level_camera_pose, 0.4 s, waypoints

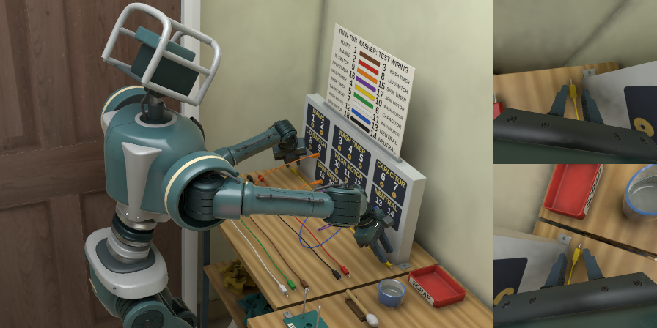R 449 1103 1461, 54 84 -7, -51 26 -82, 32. L 216 1103 1970, 22 83 51, 97 -26 0, 27. Base. Camera 1149, 2 49 87, 100 -5 0
R612776615554584493449526418032 L554776743522583551597474500027 B500500500

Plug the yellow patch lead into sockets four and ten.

R614782616554584493450525417032 L555782743521583551597474501027
